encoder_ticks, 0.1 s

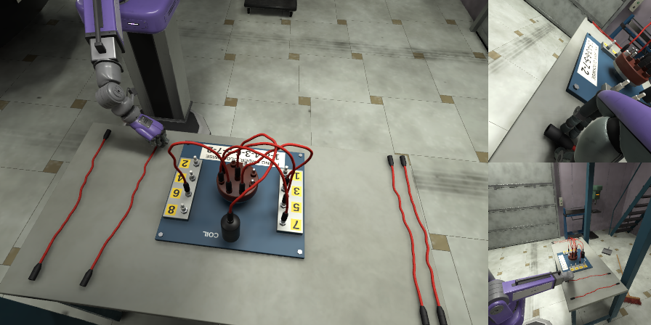R joints -19 69 59 36 -57 -79, 526 268 4, -1 -5 -100, 15 99 -5, 21, tips 15 31 122, 24 66 123, 6 67 123, -8 32 79, -18 32 71. Torso joints 715. Base. Camera 1147 644 823, -57 -5 -82, -12 99 2
1831,2833,59,2460,1396,1149,21,15,31,122,24,66,123,6,67,123,-8,32,79,-18,32,71,715,0,0,2048

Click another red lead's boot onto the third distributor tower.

1830,2831,61,2454,1394,1153,12,15,35,122,24,59,122,6,63,123,-8,31,78,-18,32,71,714,0,0,2048
